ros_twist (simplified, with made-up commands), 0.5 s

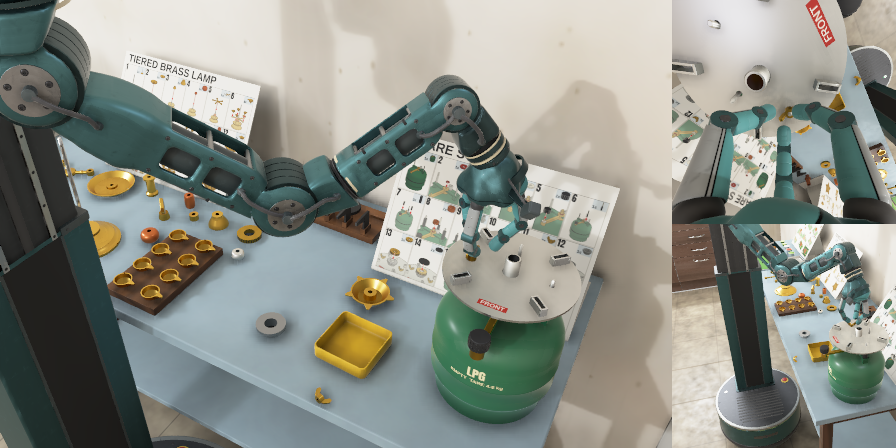R 525 359 295, 0 0 -100, -92 -38 0, 23, tips 0 -20 152, 17 10 152, -17 10 152. Base. Camera 717 -436 928, -39 69 -61, 87 49 0

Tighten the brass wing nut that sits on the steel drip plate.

twist: {linear: {x: 0.000, y: 0.001, z: -0.029}, angular: {x: 0.00, y: 0.00, z: 0.04}}
gripper: {position: 0.024}
thumb: {thumb_x: 0.000, thumb_y: 0.000, thumb_z: 0.000}
index: {index_x: 0.000, index_y: 0.000, index_z: 0.000}
middle: {middle_x: 0.000, middle_y: 0.000, middle_z: 0.000}
cmd_vel: {linear: {x: 0.000, y: 0.000}, angular: {z: 0.000}}
